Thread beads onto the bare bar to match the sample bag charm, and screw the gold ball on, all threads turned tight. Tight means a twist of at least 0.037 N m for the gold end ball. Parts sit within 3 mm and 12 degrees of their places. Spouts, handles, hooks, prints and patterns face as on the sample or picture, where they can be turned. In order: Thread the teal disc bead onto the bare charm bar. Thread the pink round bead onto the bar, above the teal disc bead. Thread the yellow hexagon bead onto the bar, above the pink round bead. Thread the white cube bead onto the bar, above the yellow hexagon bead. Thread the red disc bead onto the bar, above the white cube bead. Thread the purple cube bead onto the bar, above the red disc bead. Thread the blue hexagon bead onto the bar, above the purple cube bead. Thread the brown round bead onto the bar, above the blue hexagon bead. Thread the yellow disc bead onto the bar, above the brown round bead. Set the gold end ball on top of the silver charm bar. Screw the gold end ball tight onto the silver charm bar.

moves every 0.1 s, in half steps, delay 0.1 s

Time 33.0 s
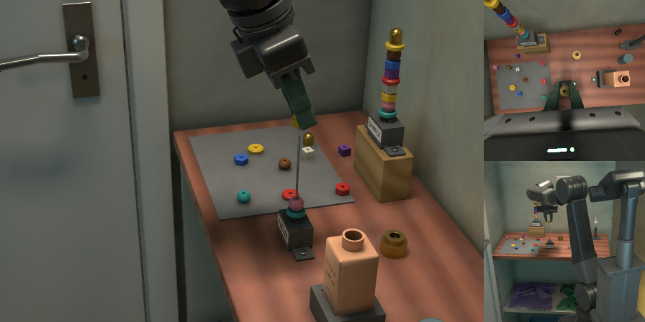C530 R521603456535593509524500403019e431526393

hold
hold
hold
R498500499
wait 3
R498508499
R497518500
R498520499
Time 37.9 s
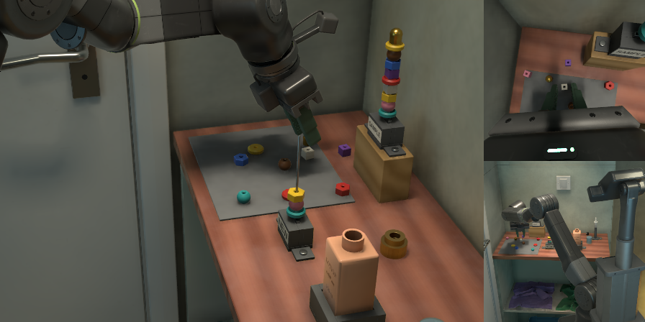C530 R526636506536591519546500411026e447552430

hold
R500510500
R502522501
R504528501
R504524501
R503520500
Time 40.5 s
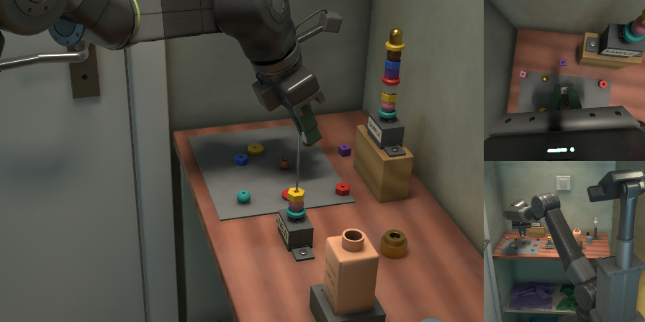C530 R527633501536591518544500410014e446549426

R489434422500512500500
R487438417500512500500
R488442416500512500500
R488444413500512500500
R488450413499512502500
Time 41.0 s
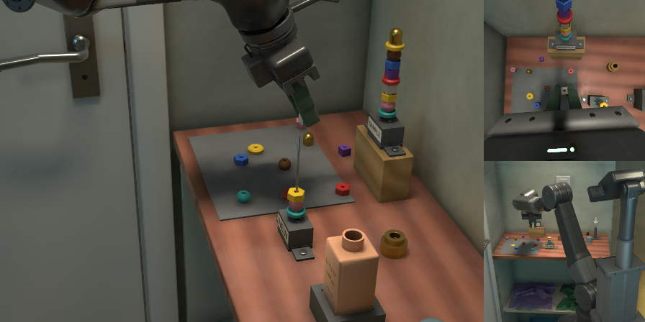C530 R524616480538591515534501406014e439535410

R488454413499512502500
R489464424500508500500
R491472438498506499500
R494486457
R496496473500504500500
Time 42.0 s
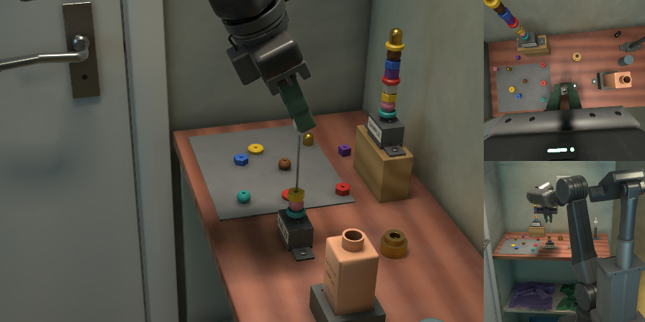C530 R521605456539591510524500403014e430525392

hold
hold
R497498500
hold
hold
hold
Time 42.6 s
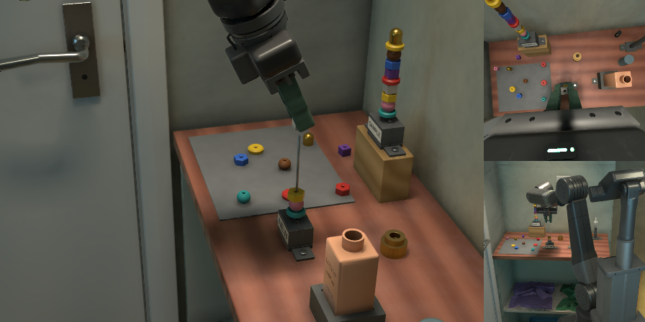C530 R520604456539591510524500403014e430525392

R500506497
R500514497
R500516497
R498516499
R498526499
R498536499
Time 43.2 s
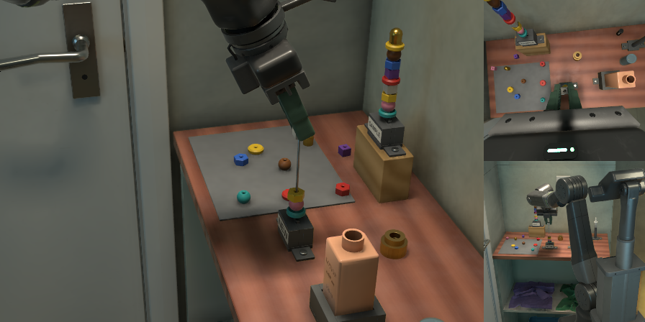C530 R520608456539591510524500403014e431526393

R500548497
R500554497
R498556499
R498548499
R497534497
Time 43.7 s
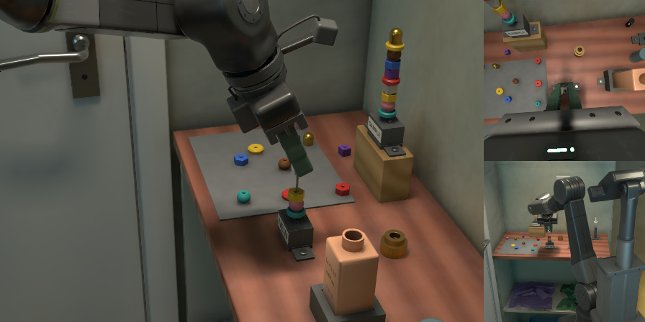C530 R520623456539591510524500403014e434528398

R498520499500500500517
R498508499
hold
hold
hold
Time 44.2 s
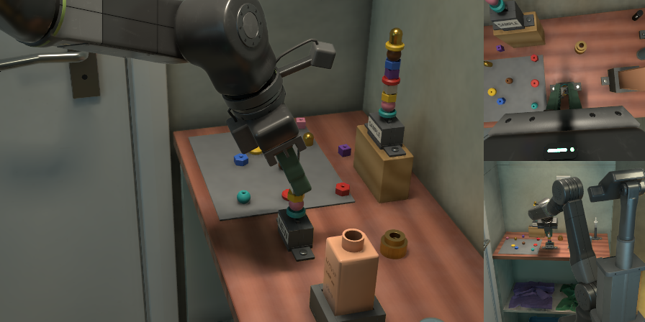C530 R520627456539591510524500403015e435529399

hold
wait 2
R483492496
R467486496500502500500
R459476519502510501500
R464474545500518503505
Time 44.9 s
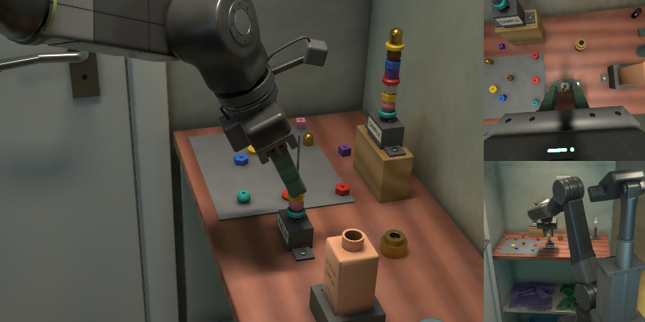C530 R516625456539591510523500403031e432527397

R484488564499524504500
R508510570499530504500
R521532566500532503500
R523544554500530503500
R520548536500524503500
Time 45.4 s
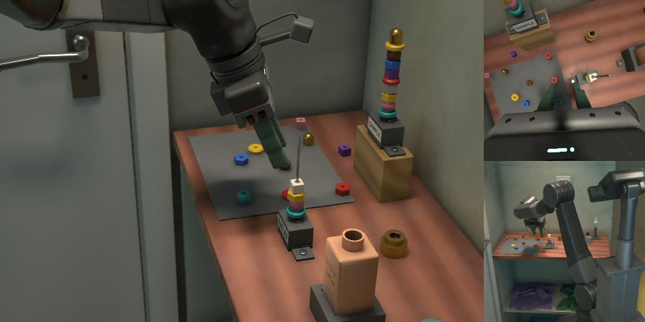C530 R515625472538593500500500400036e436534410

R515544523500520503500
R510534510502512501500
R505522504502506501500
R501510498
R500502497
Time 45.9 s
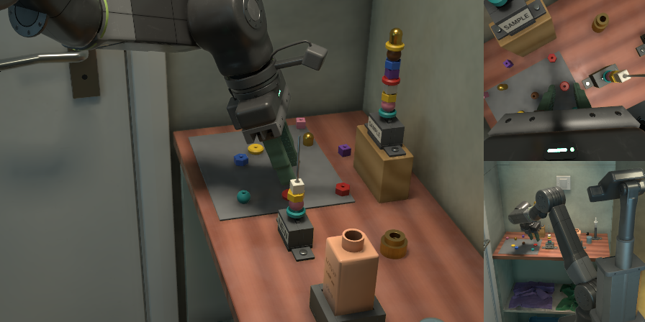C530 R519636479535593495484500401036e442542420

hold
hold
R503510497
R504522498
R505528497500502500500
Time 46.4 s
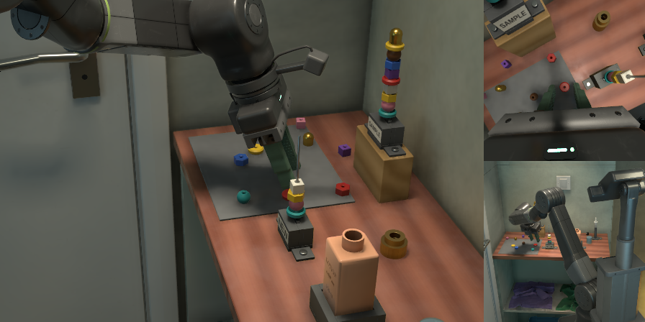C530 R519639479535594495484500401036e443544421

R505526497
R503520497
R501514498
R500506497
R500502497
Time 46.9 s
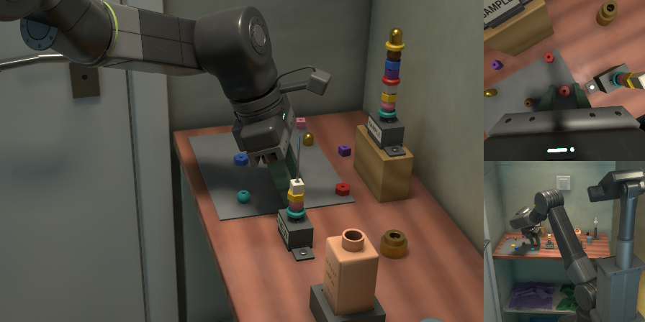C530 R520644478535594494483500401036e444545423

hold
R500498497500500500485
hold
hold
hold
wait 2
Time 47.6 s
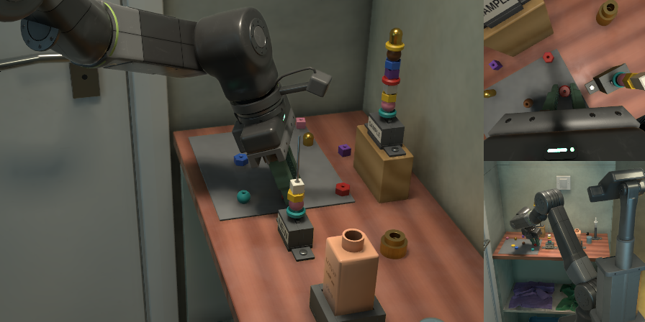C530 R520645478535594494483500401023e444546423

R498498499501500498497
hold
hold
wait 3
R501500498
hold
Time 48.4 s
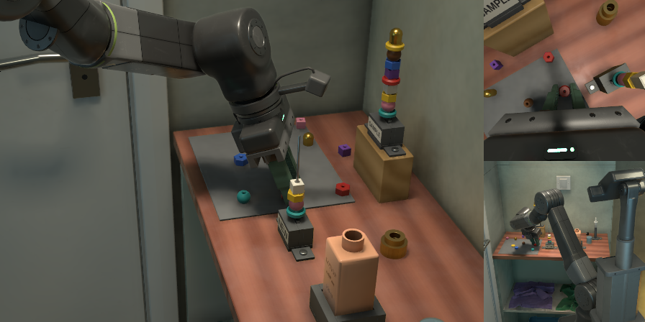C530 R520645478536593495483501401023e444545423

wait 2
R497480497
R493456497500496500500
R489426491500486500500
R490408484500476500500
R493400471500470500500
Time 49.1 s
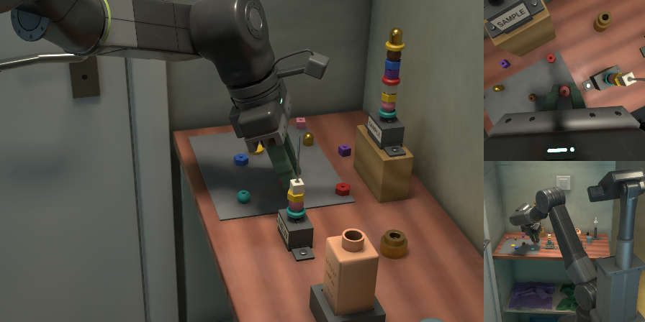C530 R519636478536593496488501401023e442542419

R497402459499466502500
R503408446499462502500
R507416437500464500500
R509430438500470500500
R510448443500476500500
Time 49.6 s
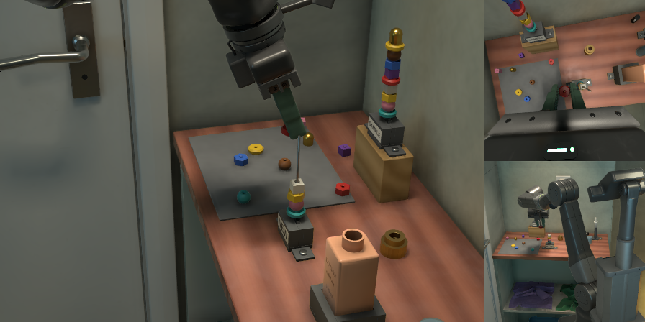C530 R519609464535593509523501403023e433528398

R507474457500484500500
R504492470500492500500
R501500486500496500500
hold
hold
